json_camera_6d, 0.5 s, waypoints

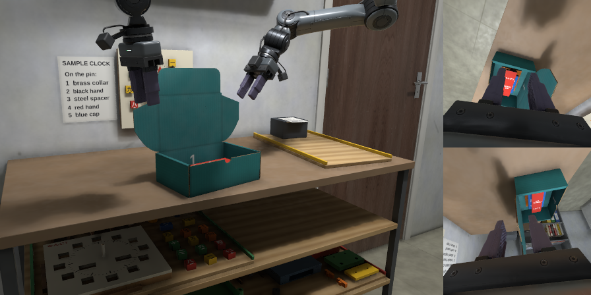R 80 -168 1118, -48 85 -20, 64 19 -74, 40. L -169 -111 802, 7 94 33, -71 -19 68, 40. Base. Camera 314, 1 -97 -23
{"right": {"position": [0.080, -0.168, 1.118], "rotation": [0.596, 0.490, 0.636, 0.642, 0.186, -0.744], "gripper": 0.040}, "left": {"position": [-0.169, -0.111, 0.802], "rotation": [-0.699, 0.286, -0.655, -0.711, -0.186, 0.678], "gripper": 0.040}, "base": [0.000, 0.000, 0.000]}

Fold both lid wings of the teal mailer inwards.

{"right": {"position": [0.080, -0.169, 1.117], "rotation": [0.596, 0.490, 0.636, 0.642, 0.185, -0.744], "gripper": 0.040}, "left": {"position": [-0.207, -0.144, 0.875], "rotation": [-0.760, 0.269, -0.592, -0.644, -0.182, 0.743], "gripper": 0.040}, "base": [0.000, 0.000, 0.000]}
